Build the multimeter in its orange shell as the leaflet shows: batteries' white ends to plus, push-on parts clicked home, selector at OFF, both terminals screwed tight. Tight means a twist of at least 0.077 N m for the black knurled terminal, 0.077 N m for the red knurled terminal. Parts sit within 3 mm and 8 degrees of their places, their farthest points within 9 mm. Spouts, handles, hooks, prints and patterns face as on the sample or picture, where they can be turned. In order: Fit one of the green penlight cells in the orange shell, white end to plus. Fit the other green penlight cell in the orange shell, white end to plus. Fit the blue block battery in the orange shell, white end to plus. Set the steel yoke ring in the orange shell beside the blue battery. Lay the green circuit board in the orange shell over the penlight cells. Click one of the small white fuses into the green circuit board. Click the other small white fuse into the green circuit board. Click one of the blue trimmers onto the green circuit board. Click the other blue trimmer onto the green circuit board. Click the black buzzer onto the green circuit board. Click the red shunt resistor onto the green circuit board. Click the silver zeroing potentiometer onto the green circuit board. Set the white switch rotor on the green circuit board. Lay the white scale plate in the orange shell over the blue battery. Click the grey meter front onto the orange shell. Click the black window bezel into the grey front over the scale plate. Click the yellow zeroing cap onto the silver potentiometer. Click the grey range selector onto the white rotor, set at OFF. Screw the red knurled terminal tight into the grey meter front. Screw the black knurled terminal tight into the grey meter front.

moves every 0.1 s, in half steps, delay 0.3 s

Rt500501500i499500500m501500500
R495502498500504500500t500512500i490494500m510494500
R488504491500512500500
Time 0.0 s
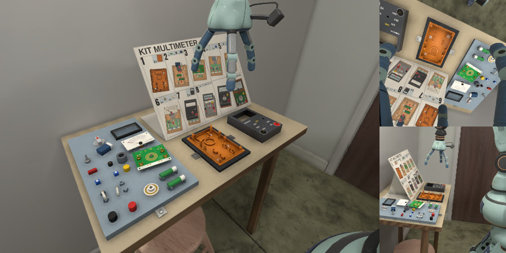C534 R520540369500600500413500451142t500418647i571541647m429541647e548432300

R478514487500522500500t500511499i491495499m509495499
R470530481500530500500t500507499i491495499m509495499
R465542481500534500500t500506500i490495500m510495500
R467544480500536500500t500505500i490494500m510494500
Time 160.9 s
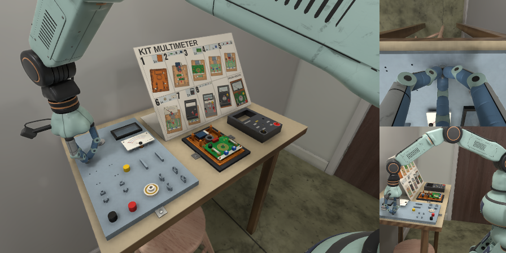C534 R425595358500600500489500599002t500491647i508504647m493504647e489486320

hold
R503488501
R511476502
R537474508
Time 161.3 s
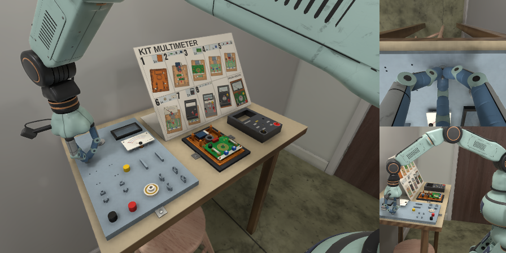C534 R425595358500600500489500599000t500491646i507504646m494504646e489486320

R565478515
R588484520499500498500
R597492521
R602494523501500497500
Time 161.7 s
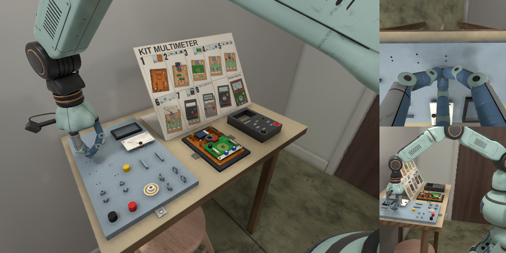C534 R429591359500600500489500599000t500491646i507504646m494504646e491481320

R604494522
R601494521501500496500
R599496522
R602496523
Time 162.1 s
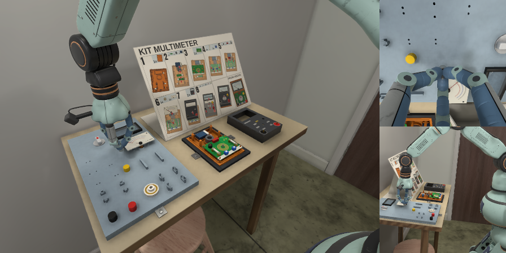C534 R452588364501600501489499599000t500491646i507504646m494504646e502469323

R604494522
R601494521501500496500
R602494523
R600496524
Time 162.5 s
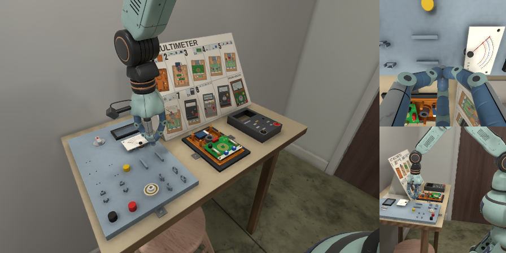C534 R474587369502600501489500599000t500491646i507504646m494504646e512461326

R602496523
R601494521501500496500
R598494520
R592498520
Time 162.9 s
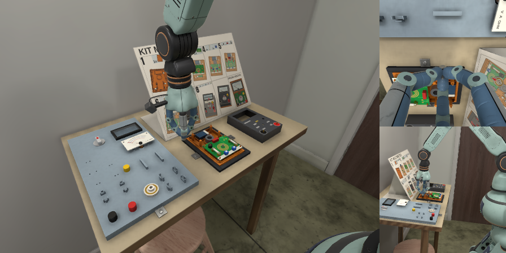C534 R497586374503600501488500599000t500491646i507504646m494504646e523456328

R585502518
R567512514
R546520511501500497500
R525522506
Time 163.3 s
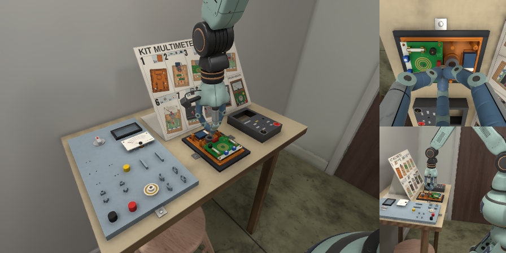C534 R518586378505600501488500599000t500491646i507504646m494504646e533452330

R511518502
R503510501499500498500
hold
hold
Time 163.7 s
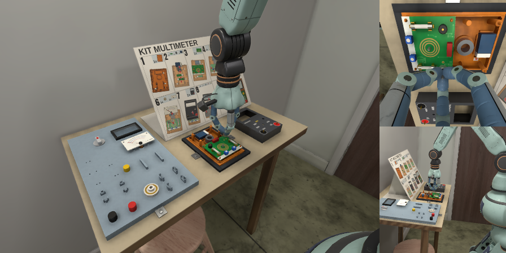C534 R527589380506600501488499599000t500491646i507504646m494504646e538454333

hold
R500502500499500504500
R498506501500500506500
R500508500499500504500
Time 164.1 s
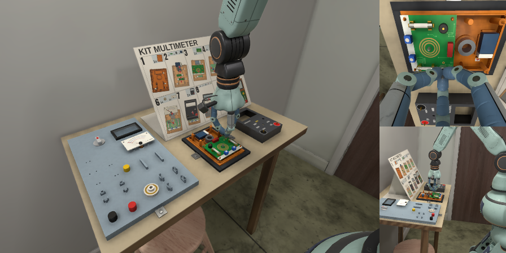C534 R527590380506600501488500599000t500491646i507504646m494504646e537455334

R500508500
R500508500
R500508500
R500506500
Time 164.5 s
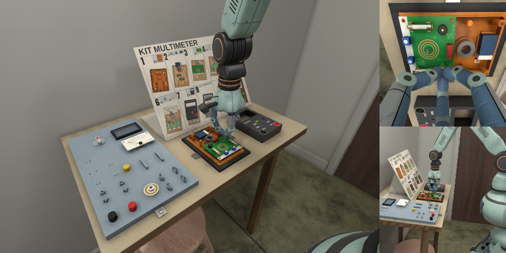C534 R527591380503600501488500599000t500491646i507504646m494504646e538455335

R500500500
hold
hold
hold
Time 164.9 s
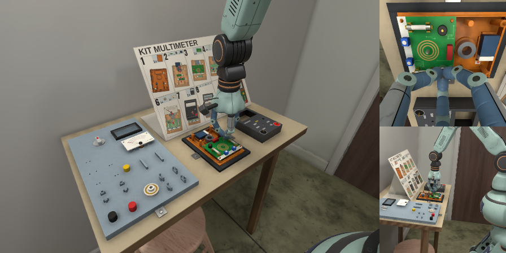C534 R526592380503600501488500599000t500491646i507504646m494504646e538456336

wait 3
R500506500
R500510500
R500514500
R500518500
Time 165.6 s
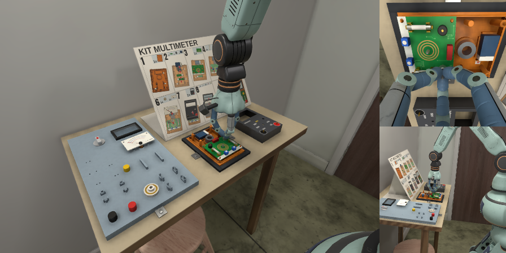C534 R526592380503600501488500599000t500491646i507504646m494504646e538456335

R500520500t500510494i489494493m512492492
R499524498i487493492m513493492
R499528498
R501532497498500501500
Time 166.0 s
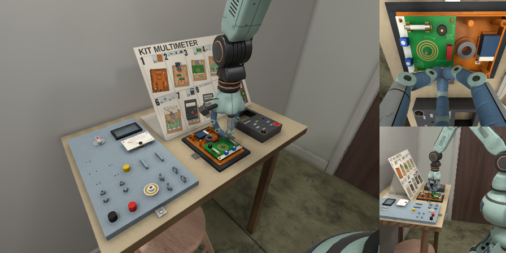C534 R526593380503600501488499599000t500491646i507503645m494503646e538456336

R501536497
R499502503500500500500
hold
hold
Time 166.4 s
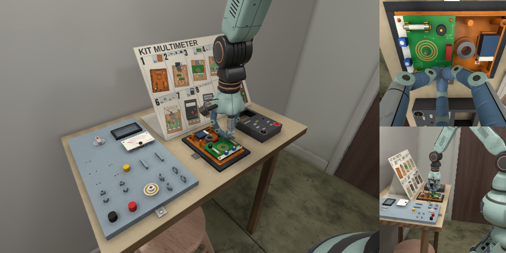C534 R526593380502600502488499599000t500490646i507503644m493503645e538456336

hold
hold
hold
R500500500
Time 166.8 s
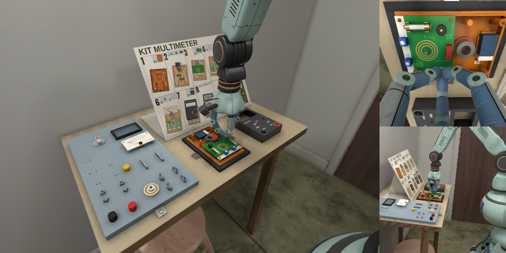C534 R526593380503600502488499599000t500490646i507503645m494503645e538456336

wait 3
R499502503t500508496i490495494m511494494
Rt500503499i496498498m504498498
Rt500499500i501501500m499501500
Rt500497500i503502500m497502500
Rt500496500i504502500m497502500
Ri503502500
Rt500498500
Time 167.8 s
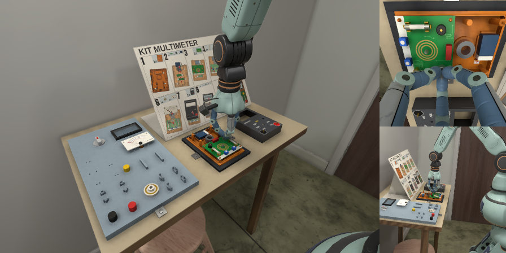C534 R526593380503600502488499599003t500489646i508503646m492503646e538456336

Rm497502500
Ri502502501
Rm497502500
R500496500m498502501
R500492500
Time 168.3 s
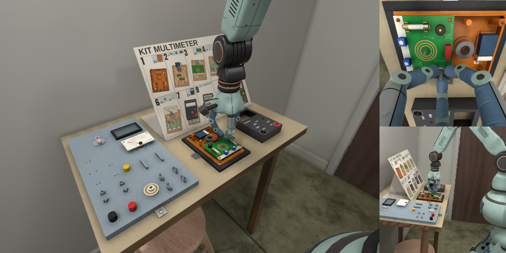C534 R526593381503600502488499599010t500485646i511505645m490505646e538456336

R499488498
R496476495
R491464493498500501500
R487464488499500503500
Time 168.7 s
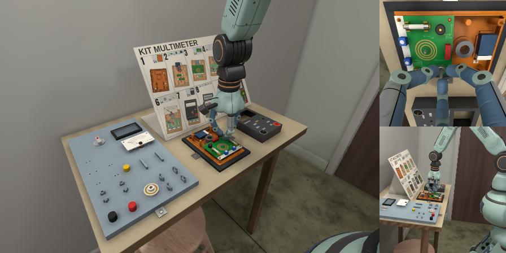C534 R526592381503600502488499599014t500485646i513507646m487507646e538456335

R486472486499500503500
R487482488499500503500
R491494493
hold
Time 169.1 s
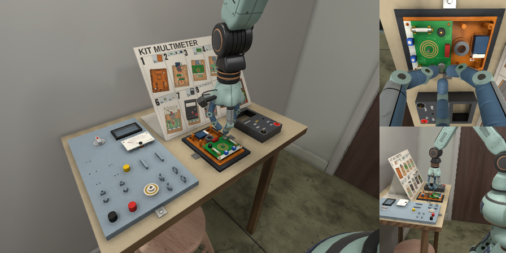C534 R525586379502600501488499599014t500485646i513507646m487508647e539451331

hold
R500500500
hold
Rt500499500
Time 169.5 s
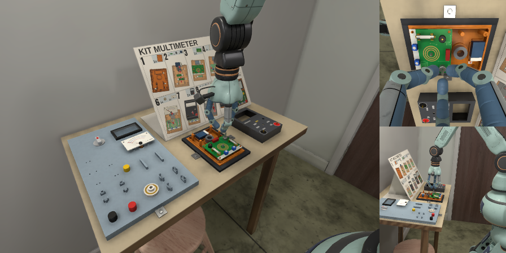C534 R523583377501600501488499599014t500485646i513507646m486508647e538450329

Rt500491503i507505503m493504503
Rt500471507i525515507m475514506
Rt500453505i545526504m456525504
Rt500445498i549528498m451528498
Ri537521494m464521494
Rt500477494
hold
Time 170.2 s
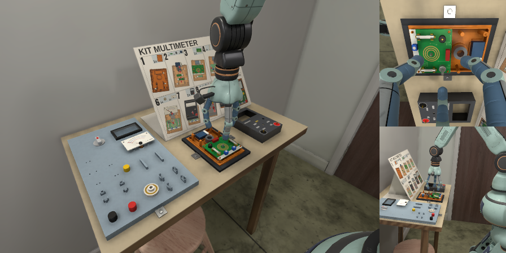C534 R523583377501600501488499599085t500449653i543525653m457525653e538450329

hold
R497494497t500504500i497498499m503499499
R490490491t500513500i490494500m510495500
R480492480t500513500m509495500
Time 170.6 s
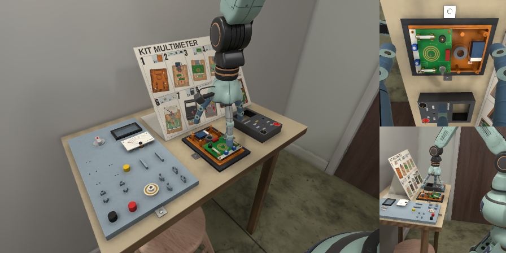C534 R523583377501600501488499599142t500417647i571541647m430540647e538450329

R468498469t500510499i491495499m509495499
R455506459t500506499i492495499m509495499
R448512451t500505499i491495499m509495499
R443514446t500505500i490495500m510494500
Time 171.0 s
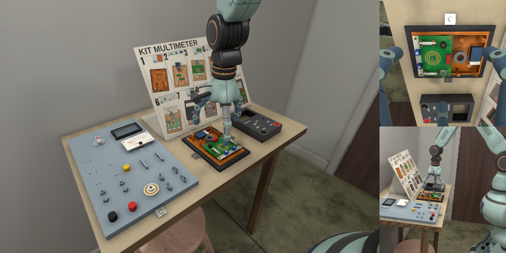C534 R520582374501600501488499599125t500430647i561535647m439535647e538448327

R443516446t500507500i489494500m511493500
R443516446t500508500i489494500m511493500
R443516446t500508500i490494500m511494499
R444516446t500508500i490494496m511494495
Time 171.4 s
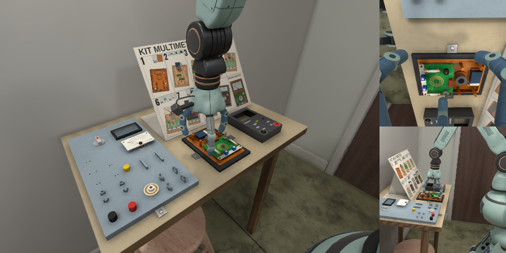C534 R508584363501600501488499599104t500437646i550529647m450529646e532448324

R444516446t500508500i490494492m510494491
R443516446t500509500i488493487m512493488
R443516446t500511497i490494490m510494491
R446516449t500512493i490494494m509495495
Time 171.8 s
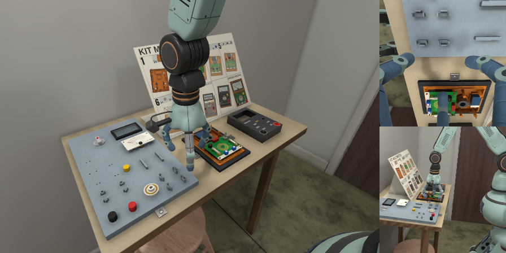C534 R496588352501600501488499599076t500447646i537522645m464521644e524449320

R448516451t500512490i491495498m508495498
R458514460t500512489i493496499m505497499
R464516466t500510492i495497499m505497499
R472518474t500508496i495497500m505497500
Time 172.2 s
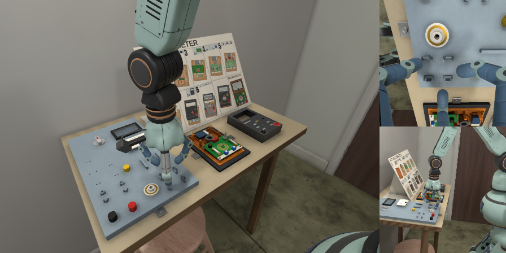C534 R483592340501600501488499599048t500461642i525514633m476514633e516451316

R481516481t500506499m504498500
R488514490t500505500
R494510494t500505500
Rt500503499i498499498m502499499
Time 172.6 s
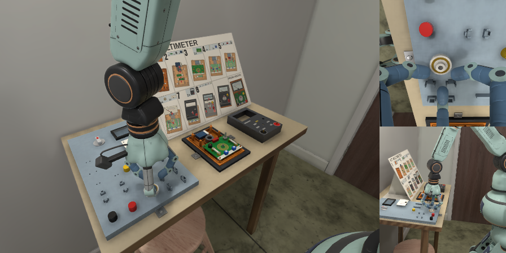C534 R476595334501600501488499599029t500473632i518510633m482510633e510454313

R500502500t500507497i491495494m508495495
Rt500502499i497499498m503498498
Rt500506497i493496495m507496495
Rt500500502i505503503m495503503
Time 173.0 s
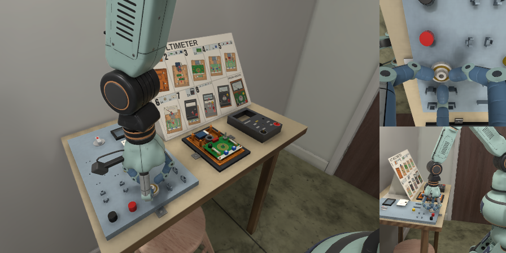C534 R475597332501600501488499599022t500478632i515509632m485509632e508456313

Rm495503503
hold
hold
Rt500498501i503501501m497502501
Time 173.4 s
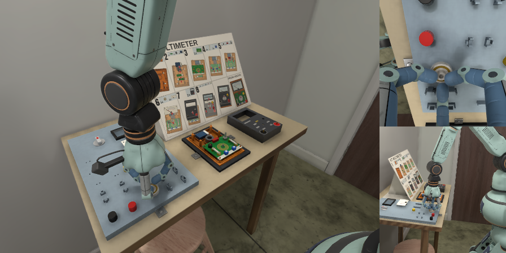C534 R475597332501600501488499599014t500483631i511507630m488507630e508456313

Rt500498500
hold
Ri501501500
hold
hold
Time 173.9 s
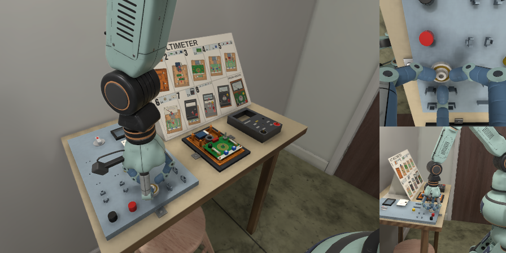C534 R475597332501600501488499599023t500480633i517510632m483510633e508456313

R502502499t500502500i498499499m502499499
R501504497t500505498i493496496m507496496
R501506497t500502499i497498498m504498498
R499508498t500506497i493496496m508495496
R500510500499500503500t500498501i503501502m498501502
R500508500i503502503
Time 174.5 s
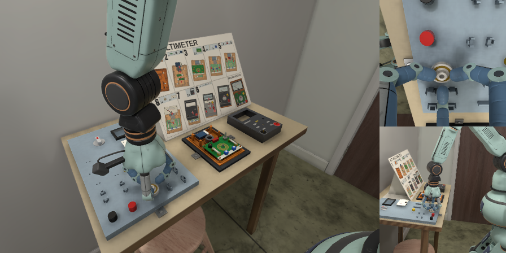C534 R475597332501600501488499599021t500482632i516509632m484509632e507456313

R500506500m495503503
hold
R500500500
Rt500500501
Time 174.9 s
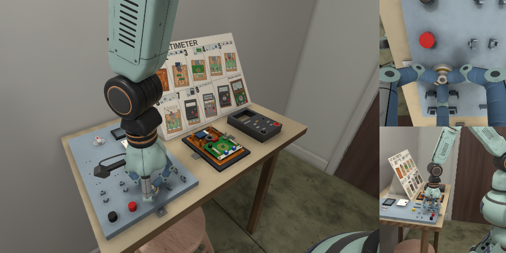C534 R475599332499600500488500599017t500483632i514508631m486508631e507457314

Ri502500501
hold
hold
hold
